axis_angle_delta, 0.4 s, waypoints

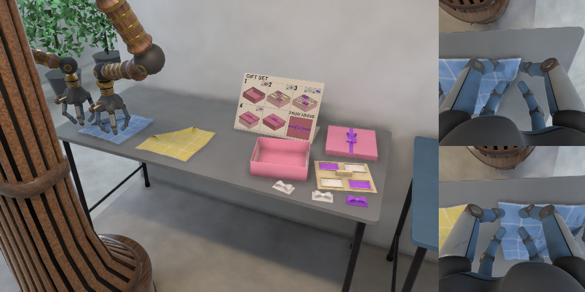R 428 69 67, 0 -1 -100, 73 69 -1, 48, tips 0 -34 179, 34 0 179, 0 34 179, -34 0 179. L 433 287 68, 0 0 -100, -68 73 0, 48, tips 0 34 179, 34 0 179, 0 -34 179, -34 0 179. Base. Camera -677 -1068 858, 76 39 -52, 45 -89 -3

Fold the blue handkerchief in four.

right position: 0.7 -1.0 -4.5; rotation: 0.33 0.11 -0.94 1.0; gripper: 4.8; thumb: 0.0 0.0 0.0; index: 0.0 0.0 0.0; middle: 0.0 0.0 0.0; ring: 0.0 0.0 0.0
left position: 1.1 -0.7 -4.6; rotation: 0.17 0.04 -0.98 1.0; gripper: 4.8; thumb: 0.0 0.0 0.0; index: 0.0 0.0 0.0; middle: 0.0 0.0 0.0; ring: 0.0 0.0 0.0
base: 0.0 0.0 0.0
